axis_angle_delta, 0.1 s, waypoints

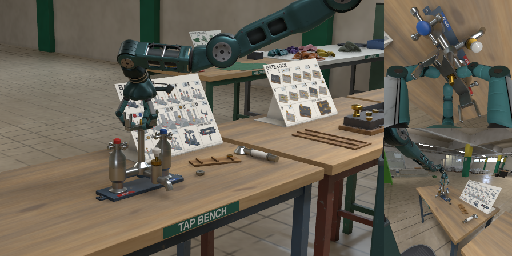R 634 94 1048, 1 0 -100, -13 99 -1, 31, tips 0 -25 135, 22 13 136, -19 11 136. Base. Camera -235 1568 1465, 41 -88 -24, -90 -43 1

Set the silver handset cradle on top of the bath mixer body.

position: 0.1 0.0 -0.1; rotation: 0.05 0.11 0.99 0.6; gripper: 4.5; thumb: 0.0 -0.6 0.1; index: 0.4 0.3 0.0; middle: -0.8 0.4 0.1
base: 0.0 0.0 0.0
